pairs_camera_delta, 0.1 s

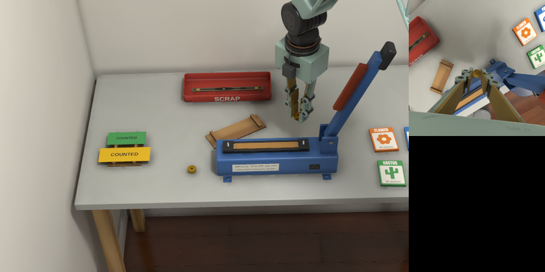R 265 -70 1918, 6 68 73, 72 48 -51, 25. Base. Camera 1486, -5 -69 -72

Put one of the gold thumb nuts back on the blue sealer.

position x=+1 y=+8 z=-17 rotation rx=-1.8 ry=-11.5 rz=-12.2 grip=-6 | base forward=+0 left=+0 turn_left=+0.0
